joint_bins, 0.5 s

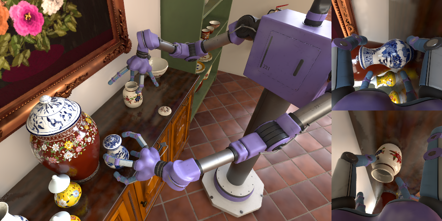R joints 22 48 104 94 -131 -23, 594 -501 1031, 31 -5 -95, 18 98 0, 88, tips 0 -54 179, 138 0 165, 0 54 178, -139 0 164. L joints 46 -14 43 81 -60 -19, 842 -136 1000, 49 -85 -21, -68 -22 -69, 147, tips 0 84 179, 83 0 179, 0 -83 179, -82 0 179. Camera 941 350 1701, -40 -60 -69, -84 55 0

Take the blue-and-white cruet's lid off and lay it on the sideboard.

120 154 146 152 132 145 116 128 128 128 131 128 126 128 128 128 126 128 127 156 125 74 146 148 92 196 128 128 128 128 128 128 128 128 128 128 128 128
